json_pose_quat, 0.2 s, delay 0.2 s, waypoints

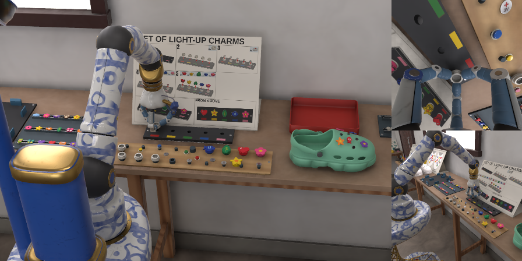R 564 -39 23, -1 1 -100, -47 88 1, 21, tips 0 -19 132, 16 9 133, -16 9 132. Base. Camera -1129 -495 1236, 80 15 -58, 16 -99 -4
{"arm": {"position": [0.564, -0.039, 0.023], "rotation": [0.002, 0.245, -0.970, -0.004], "gripper": 0.021, "thumb": [0.000, -0.019, 0.132], "index": [0.016, 0.009, 0.133], "middle": [-0.016, 0.009, 0.132]}, "base": [0.000, 0.000, 0.000]}

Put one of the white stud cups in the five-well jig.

{"arm": {"position": [0.564, -0.039, 0.010], "rotation": [0.004, 0.241, -0.971, -0.006], "gripper": 0.017, "thumb": [0.000, -0.018, 0.132], "index": [0.014, 0.008, 0.131], "middle": [-0.013, 0.008, 0.131]}, "base": [0.000, 0.001, 0.000]}
